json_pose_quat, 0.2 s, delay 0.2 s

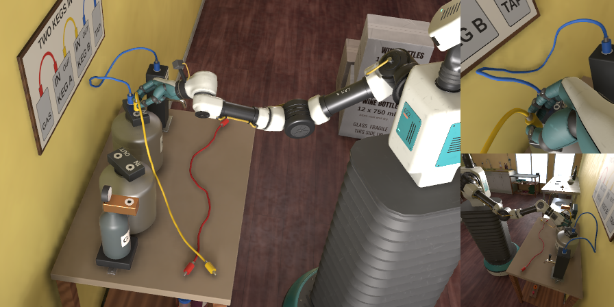R 724 -443 1046, 85 14 -50, 11 -99 -9, 14, tips 15 32 124, 24 61 125, 6 60 125, -10 43 56, -22 42 51. Base. Camera 918 954 2163, -25 -68 -69, -96 28 7
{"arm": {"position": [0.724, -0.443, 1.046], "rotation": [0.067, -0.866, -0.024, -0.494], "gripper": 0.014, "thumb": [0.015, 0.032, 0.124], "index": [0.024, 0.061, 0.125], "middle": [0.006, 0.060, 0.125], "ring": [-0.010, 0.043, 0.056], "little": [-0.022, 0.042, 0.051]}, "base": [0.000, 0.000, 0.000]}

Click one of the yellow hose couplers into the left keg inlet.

{"arm": {"position": [0.725, -0.445, 1.039], "gripper": 0.000, "thumb": [0.018, 0.049, 0.118], "index": [0.022, 0.053, 0.123], "middle": [0.006, 0.052, 0.121], "little": [-0.021, 0.041, 0.051]}}
